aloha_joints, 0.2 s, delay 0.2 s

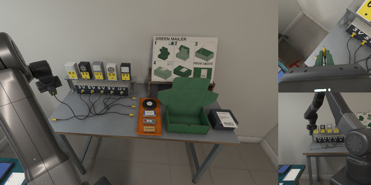R joints 10 44 68 2 43 -4, 714 -172 175, 42 -5 -91, -12 -99 0, 11. Torso joints 443. Base. Head -47 39. Camera -109 -63 696, 53 -57 -63, -73 -68 0
[0.169, 0.775, 1.188, 0.037, 0.744, -0.070, 0.10, 0.443, 0.000, 0.000, 0.000, -0.816, 0.676]

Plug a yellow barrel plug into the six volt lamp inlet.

[0.185, 0.872, 1.051, -0.205, 0.818, 0.465, 0.00, 0.443, 0.000, 0.000, 0.000, -0.816, 0.676]
